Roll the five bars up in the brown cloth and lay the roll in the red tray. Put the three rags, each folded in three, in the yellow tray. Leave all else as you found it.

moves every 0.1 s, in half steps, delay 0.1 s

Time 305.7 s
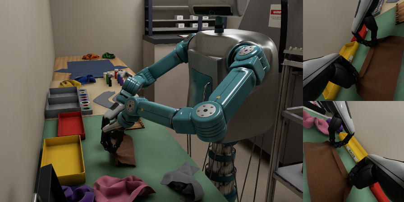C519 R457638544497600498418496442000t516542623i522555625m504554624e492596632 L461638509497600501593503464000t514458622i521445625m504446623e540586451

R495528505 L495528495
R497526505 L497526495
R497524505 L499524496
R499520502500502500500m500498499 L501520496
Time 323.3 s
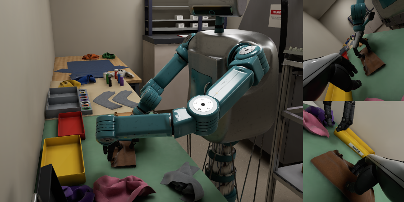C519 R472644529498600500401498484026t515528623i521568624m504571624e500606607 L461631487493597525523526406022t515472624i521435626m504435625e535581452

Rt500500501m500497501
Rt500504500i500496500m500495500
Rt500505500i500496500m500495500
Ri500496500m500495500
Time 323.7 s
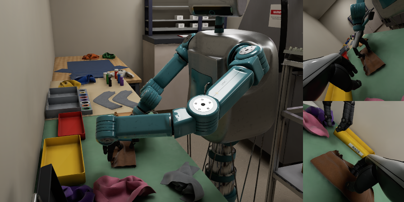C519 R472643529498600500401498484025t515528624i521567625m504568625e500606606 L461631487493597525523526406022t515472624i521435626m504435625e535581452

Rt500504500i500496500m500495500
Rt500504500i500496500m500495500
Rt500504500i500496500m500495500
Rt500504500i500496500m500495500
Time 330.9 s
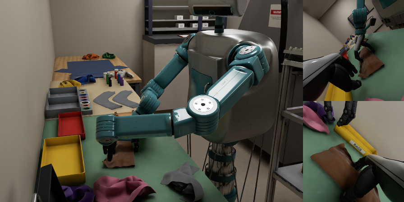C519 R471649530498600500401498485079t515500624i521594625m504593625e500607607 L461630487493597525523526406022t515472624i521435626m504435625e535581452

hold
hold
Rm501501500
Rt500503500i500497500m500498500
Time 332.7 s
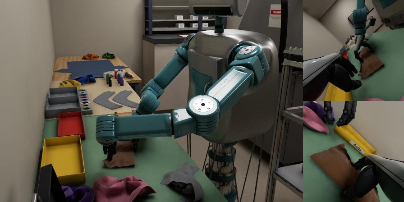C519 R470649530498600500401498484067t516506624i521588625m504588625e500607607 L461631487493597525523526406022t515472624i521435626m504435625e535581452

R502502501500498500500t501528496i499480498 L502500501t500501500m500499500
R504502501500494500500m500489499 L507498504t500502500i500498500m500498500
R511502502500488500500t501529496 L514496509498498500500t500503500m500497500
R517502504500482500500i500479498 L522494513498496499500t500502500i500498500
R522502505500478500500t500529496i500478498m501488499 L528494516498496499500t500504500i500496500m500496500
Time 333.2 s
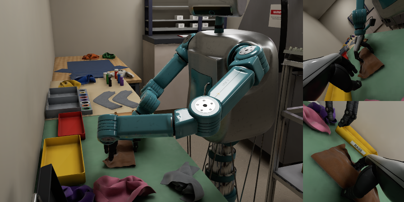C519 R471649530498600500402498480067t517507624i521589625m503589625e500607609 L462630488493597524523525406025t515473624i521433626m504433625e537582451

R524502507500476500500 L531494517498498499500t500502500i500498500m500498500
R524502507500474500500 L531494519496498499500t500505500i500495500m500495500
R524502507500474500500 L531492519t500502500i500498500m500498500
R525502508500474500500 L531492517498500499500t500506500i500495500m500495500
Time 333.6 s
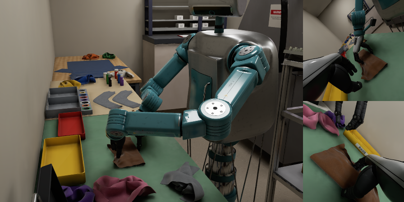C519 R475649531498600499407498464067t516507624i521589625m504589625e499607614 L468629491493597521526522406032t515476624i521430626m504429625e544582446

R523502509500474500500 L531492517498500499500t500502500i500498500m500499500
R521502511500476498500e491490531 L531494519498500499500t500506500i500494500m500494500
R521502511500476498500 L531496519498500499500t500501500i500498500m500499500
R522502513500474500500 L531498517496500499500t501506500i500494500m500494500
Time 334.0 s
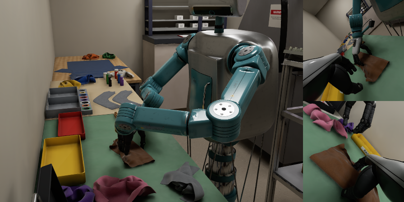C519 R480649533498600499415498447067t516507624i521589625m504589625e498606620 L475627495494598519526520406040t515481624i521425626m504425626e549582442

R522502513500474500500 L531498517t501502500i500499500m500499500
R520502514500474500500 L531498519498500499500t500507500i500494500m500493500e516490488
R517502512500476500500 L529500518498500499500t500505500
R513502509500486498500 L517500510498500499500
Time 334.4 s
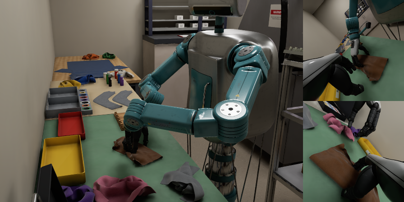C519 R484649536498600499427498432067t515507624i521588625m504589625e497604627 L482627499495598517527517405049t515485624i521421626m504421626e553581439

hold
hold
R500502500500500500500
hold
hold
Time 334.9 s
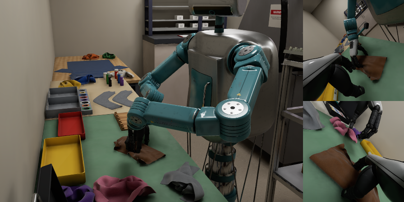C519 R485649537498600498431498428067t515507624i521588625m504589625e497603629 L484627500495599515527516405057t515489624i521417626m504416626e554580439

hold
L498498500
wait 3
R502502501500498500500 L502500501t500501500i500499500
R505502503500494500500 L507500504t500502500i500498500m500498500
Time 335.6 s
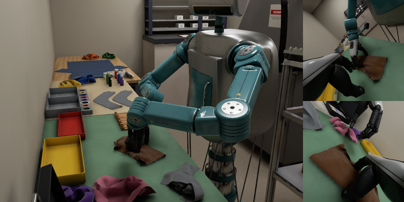C519 R485649537498600498431498428067t515507624i521588625m504589625e497603629 L484627500495599516527516405057t515489624i521417626m504416626e553580439

R508502508500488500500 L516502508498500500500t500503500i500497500
R512502514500482500500 L524502513498500499500m500498500
R515502519500476500500 L529500518496500499500t500504500i500496500m500496500
R515502521500474500500 L531500519496500499500t500503500m500497500
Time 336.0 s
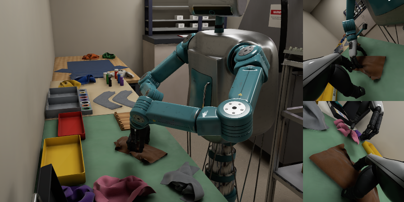C519 R487649538498600498437498422067t515507624i521588625m504589625e496602632 L487627502496599515527515405062t515492624i522415626m504415626e555580438

R513502521500474500500 L533500519t500505500i500495500m500495500
R513502521500474500500 L533500519498500499500t500503500i500498500m500497500
R511502522500474498500 L533500519496500499500t500506500i500495500m500494500
R509502522500472498500t502530496 L532500521496500499500t500503500i499497500m500497500
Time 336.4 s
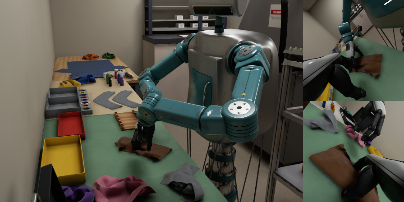C519 R490649542498600498453497412067t515507624i521588625m504589625e495598638 L494627506496599512527513405071t515496625i522410626m504410626e558579436

R510502524500472500500 L531500519496500499500t500506500i499494500m500494500
R510502524500474500500 L533500519t500503500i500497500m500497500
R508502525500474500500 L534500521498500499500t500506500i500494500m500494500
R506502525500474500500e487468522 L534500521495500497500t500503500i500497500m500497500
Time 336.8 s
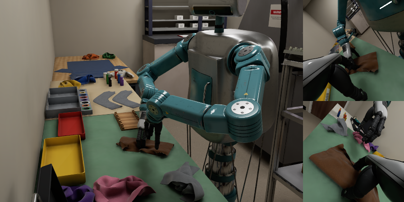C519 R492649547499600497472497404067t515507624i521588625m504589625e494593644 L501627510496600509527509404083t515502625i521404626m504404626e560579435

R504502526500474500500e486466520 L531500519t500504500i500496500m500496500e501494496
R502502526502474500500e490468519 L531500519498500499500t500503500i500497500m500497500
R502502526502472500500 L531498519496500499500
R500502527500472500500 L534500521
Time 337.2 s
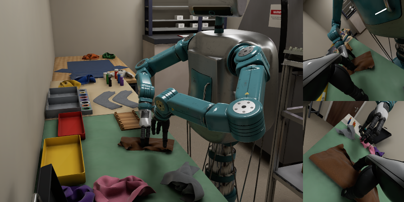C519 R494649552500600498491498400067t516507624i521588625m504589625e492587648 L508627514498600506527507404093t515507624i521399626m504400626e561578435

R500502527500474500500 L534500521498502499500
R498502527502474500500 L531500519496500499500
R496502526502472500500 L531500519496500499500
R494502526500474500500 L534500521498500499500
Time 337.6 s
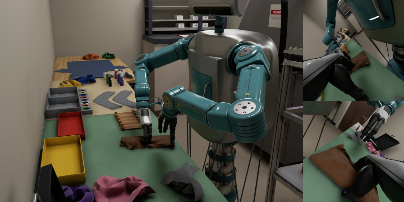C519 R494649557500600498511498401067t516507624i521588625m504589625e490581651 L515627518498600503527503404094t515508624i521399626m504399626e562579435

R496502526500474500500 L534500521498500499500
R495502524502474500500 L531500519496500499500
R495502515502484500500 L517500512
hold
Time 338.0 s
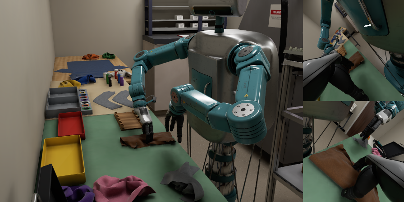C519 R493649562501600498530497405067t516507624i521588625m504589625e489577653 L522627522499600500527501404094t515508624i521399626m504399626e562580435

L500500500
hold
hold
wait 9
B495500500
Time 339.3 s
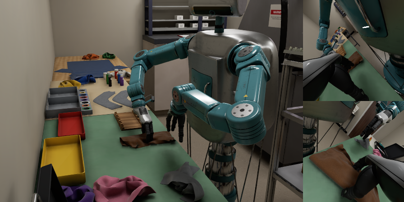C519 R493649563501600498532498405067t516507624i521588625m504589625e489577653 L523627522499600500527500404094t515508624i521399626m504399626e562580436

B482500500
B466500500
Rt503530496 L507498502500500500500 B456500500
L507498502 B455501500
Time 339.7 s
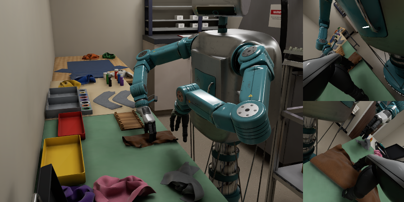C519 R499649565501600498532498405067t513507624i521588625m504589625e496576655 L529627524500600500527500404094t515508624i521399626m504399626e569580438

B463501500
B478500500
hold
hold
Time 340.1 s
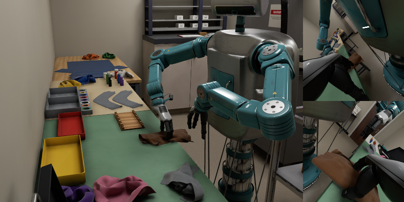C519 R516649569501600498532498405067t514507624i521588625m504589625e512577659 L547627529499600500527500404094t515508624i521399626m504399626e584580442

hold
hold
hold
hold
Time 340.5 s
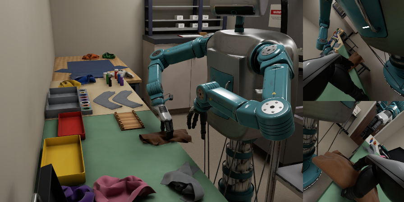C519 R516649569501600498532498405067t516506624i521588625m504588625e512577659 L545627529500600500527500404094t515508624i521399626m504399626e584580442

hold
R500500500
hold
hold
hold
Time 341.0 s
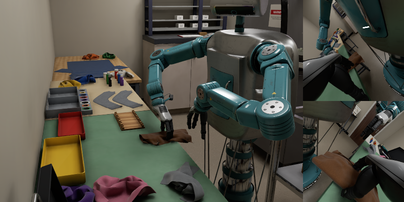C519 R516649569501600498532498405067t516506624i521588625m504588625e512577659 L545627529500600500527500404094t515508624i521399626m504399626e584580442

L498504507
L494508516
L488520536
L481530556
L476536572500498500500t500497501
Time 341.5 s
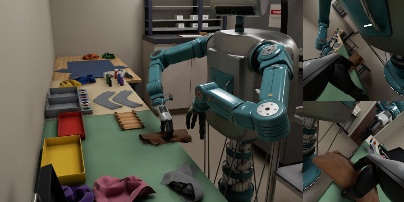C519 R516649569501600498532498405067t516506624i521588625m504588625e512577659 L544629533499600500527500404094t515508624i521399626m504399626e580584445

L474536578500498500500t500492502i500502501m500502500
L473532583t501500500i500498499m500499499
L473526585t500497501i500501500m500501500
L473518587t500504499i500499500
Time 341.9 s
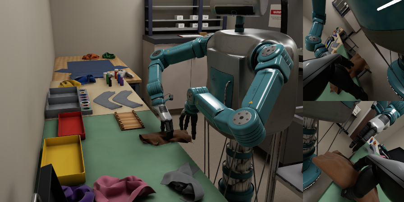C519 R516649569501600498532498405067t516506624i521588625m504588625e512577659 L538637549500600500528500404088t515503626i521400626m504399625e568594459

L475514584
L477514577
L482518564m500499500
L489526542
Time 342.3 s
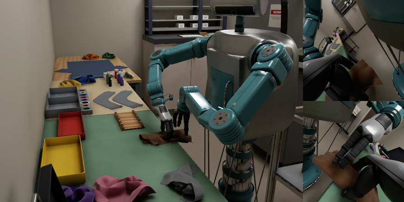C519 R516649569501600498532498405067t516506624i521588625m504588625e512577659 L533640567500600500528500404092t515507625i521399626m504400626e558600475

L493530522
L496520509
hold
hold
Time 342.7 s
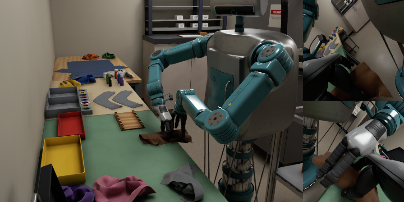C519 R516649569501600498532498405067t516506624i521588625m504588625e512577659 L531646573500600500528500404093t515507625i521399626m504399626e557603481

hold
L501500506
L503500512
L503508512
L501518506
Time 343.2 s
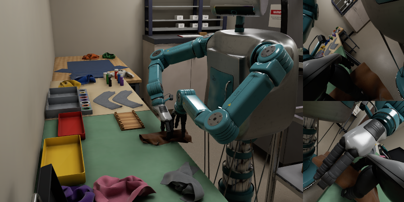C519 R516649569501600498532498405067t516506624i521588625m504588625e512577659 L531646575500600500528500404093t515507625i521399626m504399626e557603482

L500522500
L501522498
L501524494
L501522494
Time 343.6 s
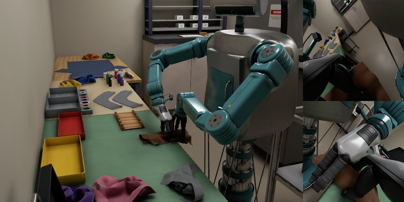C519 R516649569501600498532498405067t516506624i521588625m504588625e512577659 L532650575500600500528500404093t515507625i521399626m504399626e559605483

L501512496
L502504500
hold
hold
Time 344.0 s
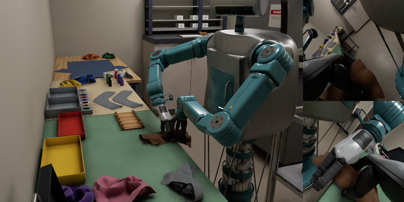C519 R516649569501600498532498405067t516506624i521588625m504588625e512577659 L532653574500600500528500404093t515507625i521399626m504399626e560605482

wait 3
Lt500498500m500502500
Lt500493500i500505500m500508500
Lt500489500i500509500m500511500
Lt500490499i500509499m500511499
Lt500490500i500508499m500512500
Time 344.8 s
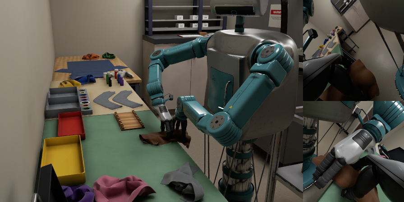C519 R516649569501600498532498405067t516506624i521588625m504588625e512577659 L532653574500600500528500404076t515498625i521407626m504408626e560605483

Lt500489500i500510500m500511500
Lt500495500i500511500m500505500
Lt500497500i500505500m500504500
Lt500498500i500501500m500501500
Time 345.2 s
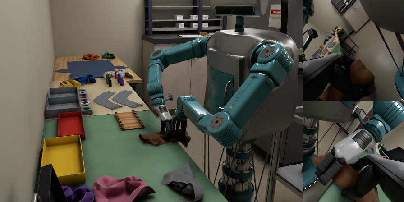C519 R516649569501600498532498405067t516506624i521588625m504588625e512577659 L532653574500600500528500404060t515492625i521415625m504419625e560605483

Lt500489500i500506500m500504500
Lt501481498i500512499m500506499
Lt501479498i500514499m500507499
Lt501479497i500514499m500506499
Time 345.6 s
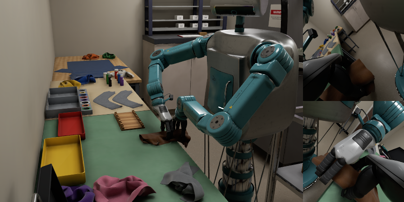C519 R516649569501600498532498405067t516506624i521588625m504588625e512577659 L532653574500600500528500404055t515490624i521416625m504423625e560605483

Lt501479497i499515499m500506499
Lt501479497
hold
Lt501481498i500514499
Lt501482498i500513499
hold
L498496500t501483499i500512500
Lt500483499m500503500
Lt500484499i500511500
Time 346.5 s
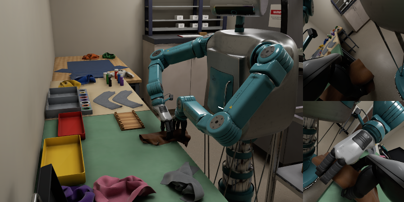C519 R516649569501600498532498405067t516506624i521588625m504588625e512577659 L532653574500600500528500404054t516490624i521416625m504425625e560605483

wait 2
Rt501527497i499481499m500489499 Lt500484499
Rt500515499i500490500m500495499
Rt500501500i500500501m500501500
Rt499496500i500503500m500503500
Ri500504500m500503500 Lt500483499
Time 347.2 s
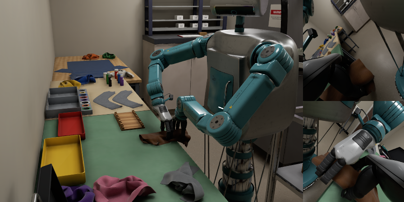C519 R516649569501600498532498405069t515505624i521589626m504589625e512577659 L532653574500600500528500404055t516490624i521416625m504424625e560605483

Rt500497500
Rt500499500
Ri499500500
Ri500499500 Lt500482498i499512499
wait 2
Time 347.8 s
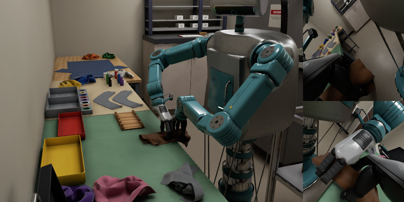C519 R516649569501600498532498405075t515502624i521592625m504591625e512577659 L532653574500600500528500404055t516490624i521416625m504424625e560605483

hold
Lt500484499i500511500
hold
Lt500485499i500510500
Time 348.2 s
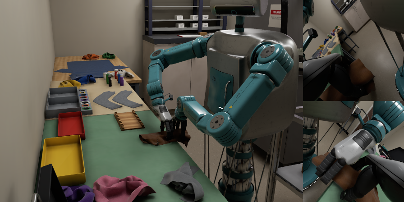C519 R516649569501600498532498405074t515502624i521591625m504591625e512577659 L532653574500600500528500404054t516490624i521416625m504424625e560605483

L500496500t501479498i500514499m501505499
L500494500t501478497i500515499m501506498
L500492500t501477497
L500494500t501478497i499514499m500505499
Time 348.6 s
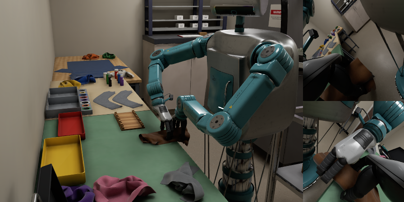C519 R516649569501600498532498405075t515502624i521591625m504591625e512577659 L532652574500600500528500404042t516482624i521423625m505428624e560605482

L500494502t500487498i500509499m500507499
L500492500t499496500i500505500m500506500
L500492500t499499500i500502500m500504500
L498492500t499503501i500498501m500499501
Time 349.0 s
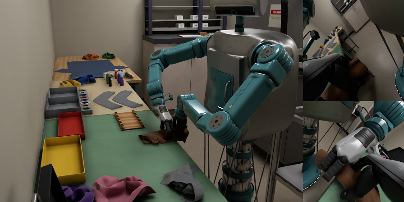C519 R516649569501600498532498405074t515502624i521591625m504591625e512577659 L532651574500600500528500404023t516471623i521433624m504432625e559605482

L498492500t499507501i500495501m500496500
L500492500t499508501i500495501m500495500
L500494500t499505501m500498500
L500494500
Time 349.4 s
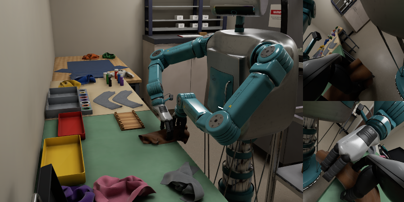C519 R516649569501600498532498405075t515502624i521591625m504591625e512577659 L532650574500600500528500404037t515479624i521428625m504427625e559604482

L500494500t500497500i500502500
L500494500t500490498i500506499m500503499
L500494500t501484497i500510498m500505498
L500492500t501478495i500513497m500507498
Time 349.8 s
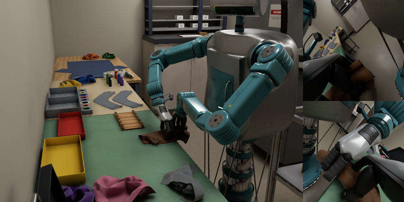C519 R516649569501600498532498405075t515502624i521591625m504591625e512577659 L532648574500600500528500404035t515478624i521429625m504426626e558604482

L500492500m500507498
L500494500t501485496i499508498m500507499
L498494500i499506499m500507499
L498492500
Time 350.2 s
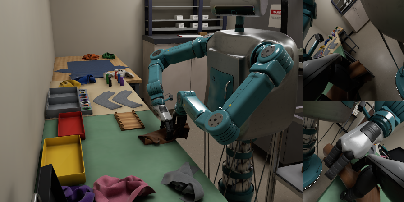C519 R516649569501600498532498405074t515502624i521591625m504592625e512577659 L532647574500600500528500404015t516465622i521440623m504430625e558604482

Rm500500501 Lt500494499i500502500e493492498
Ri500501500 L500496500t499502501i500497501m500503499
Lt499504502i501496502m500502500
hold
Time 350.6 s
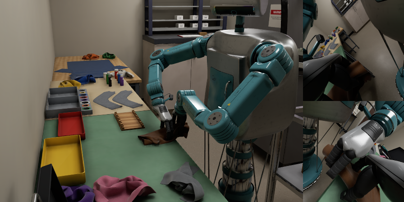C519 R516649569501600498532498405075t515502624i521591625m504591626e512577659 L532646574500600500528500404015t516466623i521439624m504433625e557603482

Lt499504501i500497501
Lt500501500i500499500
Rm500500499 Li500501500m500503500
Lt500499500i500501500
